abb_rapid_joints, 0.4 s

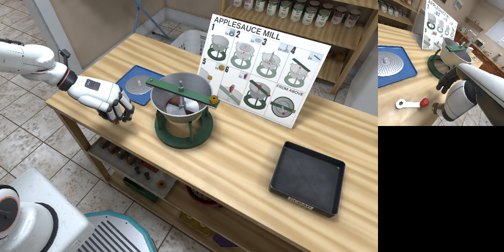R joints -33 2 132 -69 66 102, 478 99 76, 4 -4 -100, 60 -80 5, 39, tips 21 36 177, 34 97 178, 9 97 178, -14 57 94, -30 56 85. Torso joints 462. Base. Camera 212 -464 729, 46 40 -79, 62 -79 -3
MoveAbsJ [-33.0,1.5,132.2,-68.7,65.5,102.0], vmax, fine, tool0;
g_MoveTo 39.5;
Set_thumb [21.3,36.1,176.7];
Set_index [33.8,96.8,178.2];
Set_middle [8.6,96.9,178.1];
Set_ring [-13.9,57.3,93.7];
Set_little [-29.9,55.6,84.7];
Set_torso [462.4];
Set_base [0.0,0.0,0.0];

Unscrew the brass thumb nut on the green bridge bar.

MoveAbsJ [-32.9,-0.3,131.3,-67.9,67.7,98.5], vmax, fine, tool0;
g_MoveTo 39.8;
Set_thumb [21.3,35.9,176.9];
Set_index [33.8,96.9,178.2];
Set_middle [8.6,97.0,178.1];
Set_little [-29.5,55.7,84.8];
Set_base [-0.1,0.1,0.0];
